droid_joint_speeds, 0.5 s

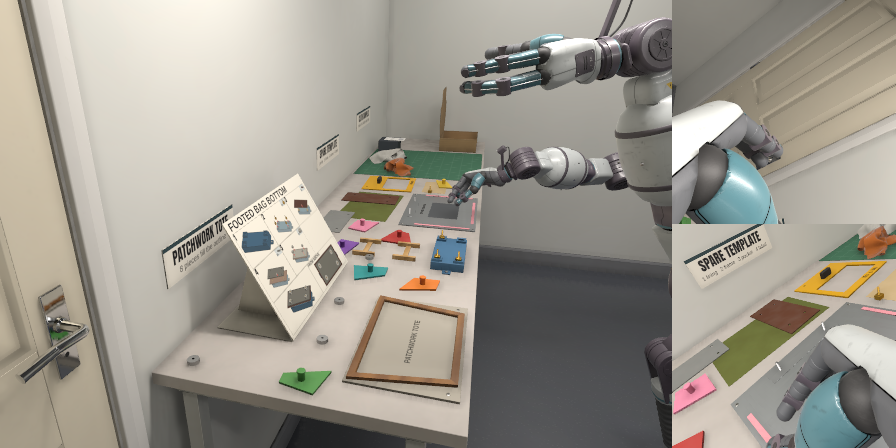R joints 23 47 -10 118 7 -64 120, 709 -409 99, 69 36 -63, 38 -92 -10, 6, tips 21 39 153, 23 77 155, 9 54 93. L joints 69 24 2 114 11 -81 107, 839 366 588, 89 -45 -9, -43 -88 19, 119, tips 21 14 152, 30 -130 154, 6 -130 154. Torso joints 484. Base. Camera 1038 1205 636, 5 -93 -36, -100 -5 -1

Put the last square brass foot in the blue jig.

[-0.17, 0.07, 0.31, -0.18, -0.04, -0.02, 0.18, 0.95, 0.000, 0.000, 0.000, 0.000, 0.000, 0.000, 0.000, 0.000, 0.000, 0.00, 0.00, 0.00, 0.00, 0.00, 0.00, 0.00, 0.00, 0.000, 0.000, 0.000, 0.000, 0.000, 0.000, 0.000, 0.000, 0.000, 0.000, 0.000, 0.000, 0.000]
